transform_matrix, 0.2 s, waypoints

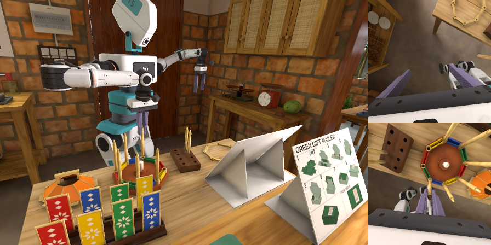R 318 -257 180, -11 5 -99, -40 -92 0, 12. L 350 375 300, 0 0 -100, 0 -100 0, 128. Base. Camera 837 -899 538, -40 85 -35, 90 44 6
right matrix: 0.912 -0.396 -0.108 0.318 -0.393 -0.918 0.048 -0.257 -0.119 -0.001 -0.993 0.180; gripper: 0.012
left matrix: 1.000 0.000 0.000 0.350 0.000 -1.000 0.000 0.375 0.000 0.000 -1.000 0.300; gripper: 0.128
base: 0.000 0.000 0.000

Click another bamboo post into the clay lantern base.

right matrix: 0.912 -0.396 -0.108 0.317 -0.393 -0.918 0.049 -0.257 -0.119 -0.002 -0.993 0.175; gripper: 0.000
